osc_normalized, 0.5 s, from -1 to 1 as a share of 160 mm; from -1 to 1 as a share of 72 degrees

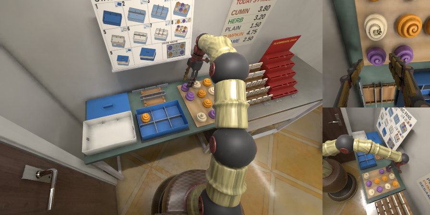R 746 -15 82, -12 19 -98, -96 -27 6, 68. Base. Camera 52 189 769, 57 -2 -82, -3 -100 0

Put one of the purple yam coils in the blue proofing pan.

[-0.010, 0.006, -0.047, 0.000, 0.000, 0.000, -0.03, 0.000, 0.000, 0.000]
